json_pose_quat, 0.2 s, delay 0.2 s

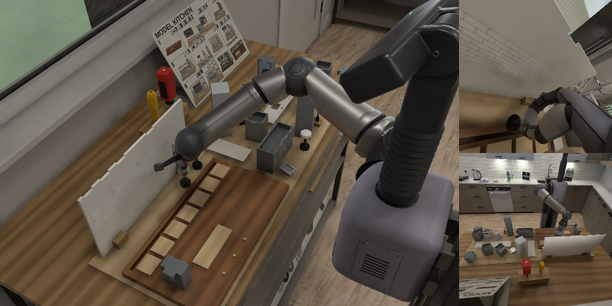R 594 -126 121, 0 -1 -100, 74 -67 0, 26, tips 14 19 104, 20 57 105, 5 59 105, -8 36 47. Base. Camera 47 546 993, 36 -62 -69, -88 -47 -4
{"arm": {"position": [0.594, -0.126, 0.121], "rotation": [0.002, 0.915, 0.403, -0.001], "gripper": 0.026, "thumb": [0.014, 0.019, 0.104], "index": [0.020, 0.057, 0.105], "middle": [0.005, 0.059, 0.105], "ring": [-0.008, 0.036, 0.047]}, "base": [0.000, 0.000, 0.000]}

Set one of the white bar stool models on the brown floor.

{"arm": {"position": [0.498, -0.158, 0.125], "rotation": [0.002, 0.780, 0.626, -0.002], "gripper": 0.012, "thumb": [0.014, 0.033, 0.101], "index": [0.019, 0.049, 0.103], "middle": [0.005, 0.052, 0.103]}}
